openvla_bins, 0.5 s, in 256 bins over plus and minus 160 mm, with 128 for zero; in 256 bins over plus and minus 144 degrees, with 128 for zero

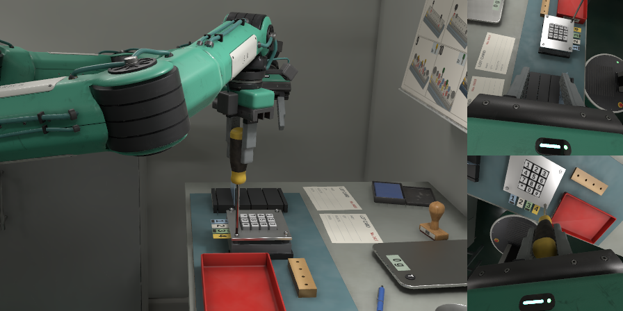R 11 -3 1129, -5 95 29, 64 26 -73, 29. L 72 -70 1389, 4 90 -44, -100 0 -8, 52. Base. Camera 559, 3 -95 -31

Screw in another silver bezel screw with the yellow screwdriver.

128 128 128 126 182 145 45 128 128 128 128 128 128 121 128 128 128
